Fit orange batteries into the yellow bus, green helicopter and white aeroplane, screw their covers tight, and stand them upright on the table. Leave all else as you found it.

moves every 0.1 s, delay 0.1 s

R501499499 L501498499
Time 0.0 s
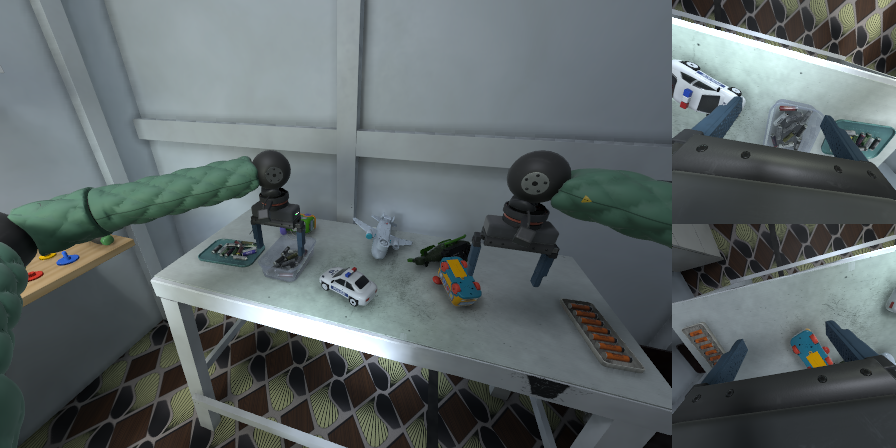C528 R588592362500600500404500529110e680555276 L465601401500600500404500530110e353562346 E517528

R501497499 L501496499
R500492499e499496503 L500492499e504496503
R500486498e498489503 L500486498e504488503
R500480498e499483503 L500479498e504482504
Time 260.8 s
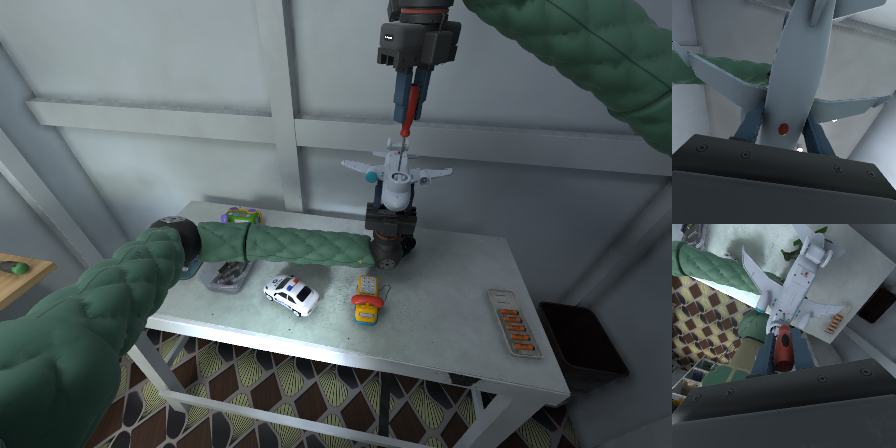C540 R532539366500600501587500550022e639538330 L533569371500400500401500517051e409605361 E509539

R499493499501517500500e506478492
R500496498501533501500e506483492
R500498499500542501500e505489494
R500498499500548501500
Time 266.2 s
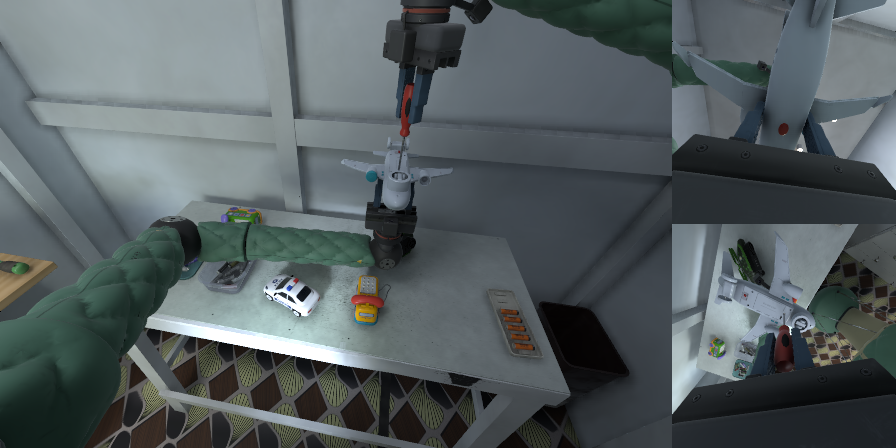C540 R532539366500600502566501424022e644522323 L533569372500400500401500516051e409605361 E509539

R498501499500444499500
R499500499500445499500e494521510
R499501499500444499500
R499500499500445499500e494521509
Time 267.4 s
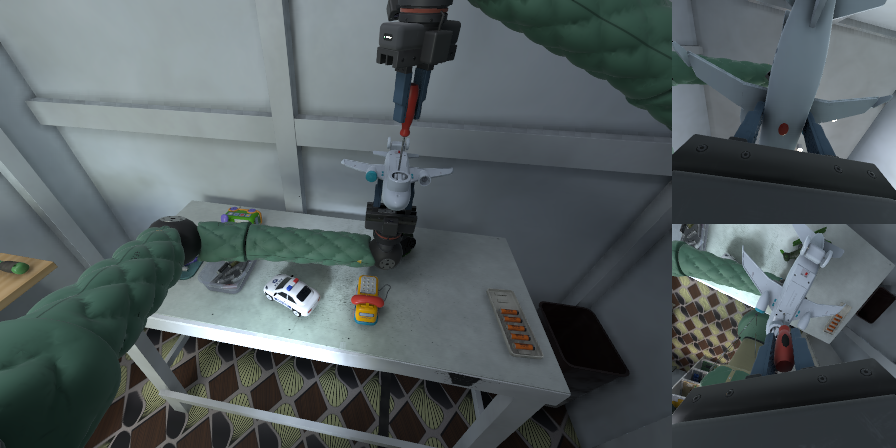C540 R532539366500600501587499549022e641529327 L533569371500400500401500516051e409605361 E509539

R500496498500532501500e504483492
R500498499501540501500e503488494
R500498500501547501500
R500498499500553501500e502489495
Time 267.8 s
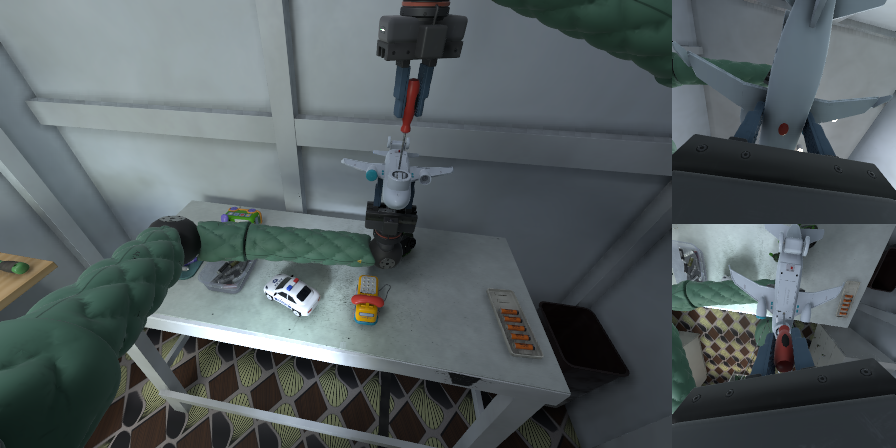C540 R532538366500600502600500503022e643521323 L533569372500400500401500516051e409605361 E509539

R500499498500555501500
R500498498500556501500e502485493
R500498498500556501500
R499497498500555501500e500485494
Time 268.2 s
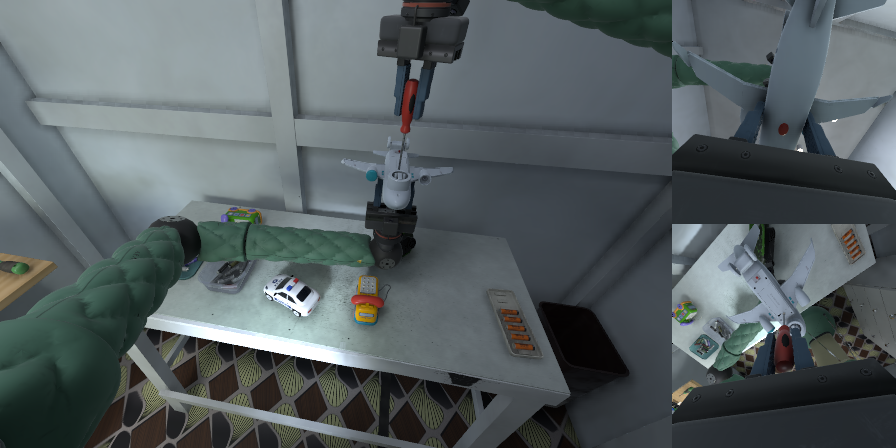C540 R533538366500600501569501428022e645514319 L533569371500400500401500516051e409605361 E509539

R499498498500555501500
R499499498500555501500e499485493
R499499498500556501500
R499498498500556500500e499484493
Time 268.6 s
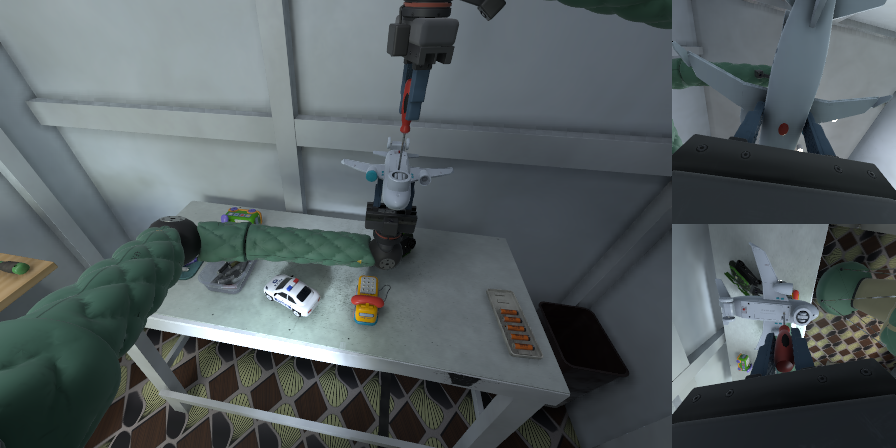C540 R532538366500600501495501400022e645505315 L533569372500400500401500516051e409605361 E509539

R499498498500556501500
R499498498501556501500e497483493
R499498498501557501500
R498498498500558501500e495482493
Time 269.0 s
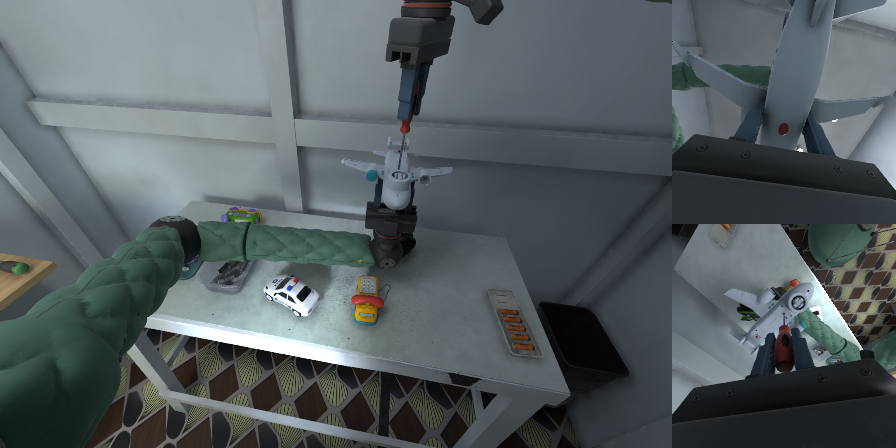C540 R532538366500600502422501438022e645497310 L533569372500400500401500516051e409605361 E509539

R498499498500557501500
R498498499500558501500e493480492
R498498499500558501500
R499498499500559501500e491479491
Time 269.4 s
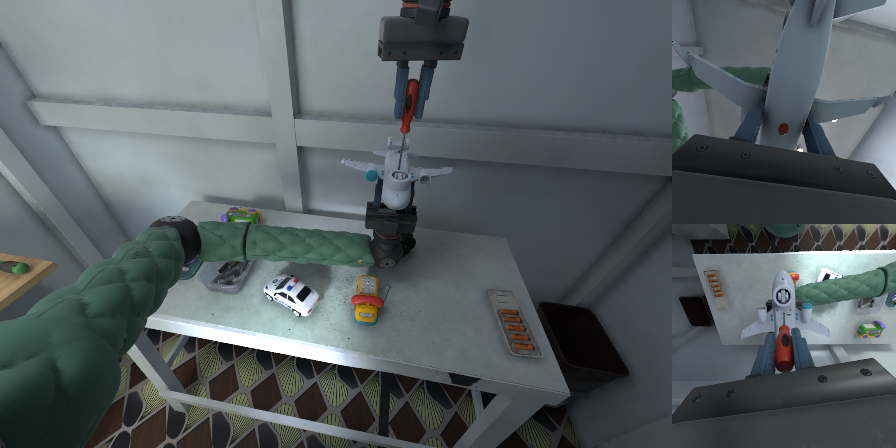C540 R532538366500600501402500518022e643487305 L533569372500400500401500516051e409605361 E509539

R499498499501560501500
R499498499501559501500e489478491
R498498499500547501500
R499498499500528500500e495498503
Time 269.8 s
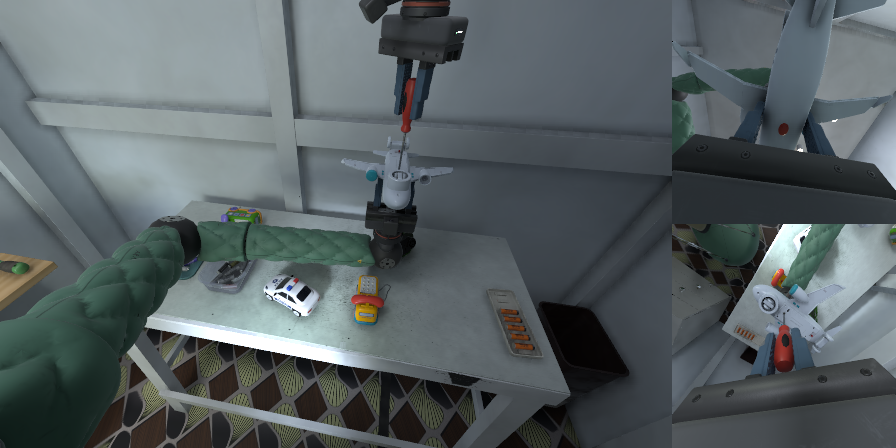C540 R532538366500600502450499587022e639476299 L533569372500400500401500516051e409605361 E509539

R499499499500512500500
R500499500
hold
hold
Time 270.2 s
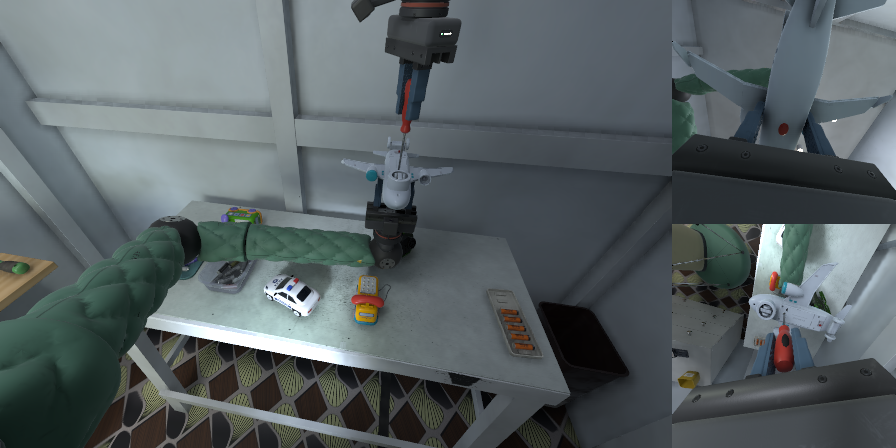C540 R532538366500600501466499594022e639477299 L533569372500400500401500516051e409605361 E509539

hold
hold
hold
R499503498501498500500
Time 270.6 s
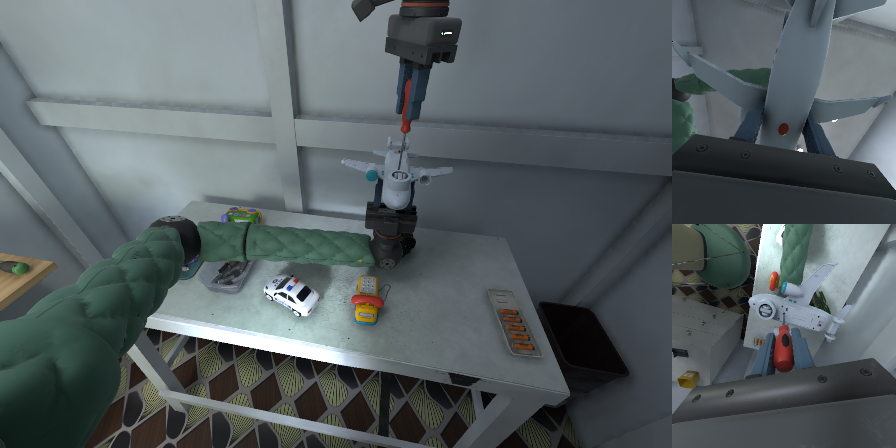C540 R532538366500600501466499594022e639477299 L533569372500400500401500516051e409605361 E509539

R499507498501492500500
R500506498501472500500
R500503498500452499500
R500502498500442499500e507531520
